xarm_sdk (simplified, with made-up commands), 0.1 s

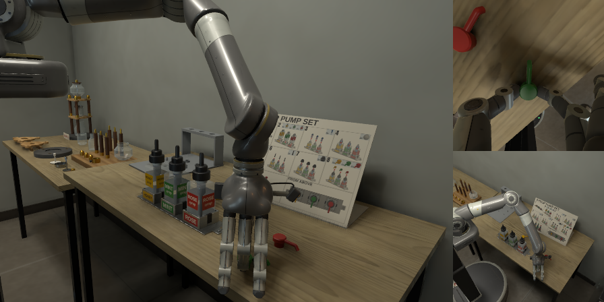R 427 -434 27, -2 -4 -100, -62 -78 4, 25, tips 0 -26 175, 30 113 167, 0 22 177, -30 107 171. Base. Camera 88 -882 381, 52 82 -23, 85 -53 3
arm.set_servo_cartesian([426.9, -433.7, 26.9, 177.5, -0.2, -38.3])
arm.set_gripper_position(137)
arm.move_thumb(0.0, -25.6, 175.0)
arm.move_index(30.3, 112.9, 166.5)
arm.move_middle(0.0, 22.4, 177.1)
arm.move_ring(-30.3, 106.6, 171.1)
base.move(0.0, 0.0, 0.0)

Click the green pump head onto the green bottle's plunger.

arm.set_gripper_position(56)
arm.move_thumb(0.0, 2.6, 162.8)
arm.move_index(30.3, 104.9, 171.5)
arm.move_middle(0.0, -19.8, 154.7)
arm.move_ring(-30.3, 108.5, 169.5)
